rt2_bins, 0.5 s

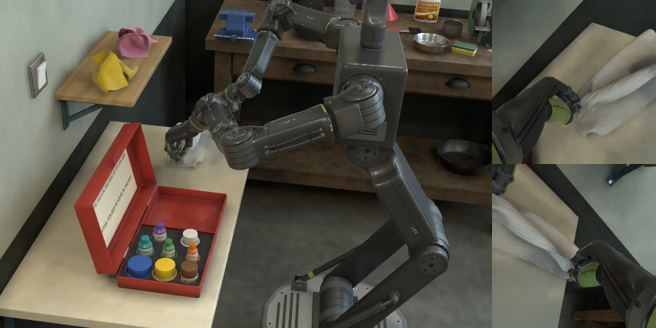R 498 -217 861, 17 -13 -98, 98 -10 18, 0, tips 16 46 122, 23 55 125, 4 50 123, -10 43 58, -22 41 53. L 546 -7 864, 1 0 -100, -99 10 -1, 0, tips 19 -45 122, 24 -59 125, 5 -51 123, -10 -42 57, -22 -41 52. Base. Camera 212 1746 1965, 6 -84 -53, -99 -10 5

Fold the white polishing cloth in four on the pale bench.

0 125 128 128 128 128 128 209 127 112 132 129 136 130 129 138 130 128 127 132 128 128 130 125 128 128 128 128 128 209 126 143 132 129 119 130 129 119 130 128 129 132 128 129 132 128 128 128
